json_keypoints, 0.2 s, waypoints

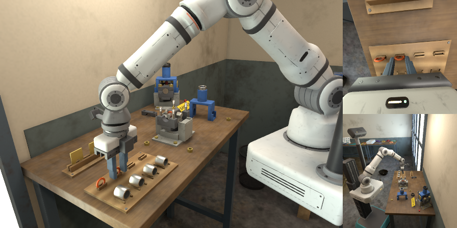R 290 576 31, 7 3 -100, 38 -92 0, 29. Base. Camera -253 770 407, 77 -53 -36, -57 -82 -2
{"arm": {"points": [281.4, 572.8, 150.7, 280.4, 598.7, 31.0, 299.1, 553.5, 31.1]}, "base": [0.0, 0.0, 0.000]}

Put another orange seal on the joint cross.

{"arm": {"points": [281.4, 572.9, 150.4, 285.9, 585.4, 30.8, 293.6, 566.9, 30.8]}, "base": [0.1, 0.0, 0.000]}
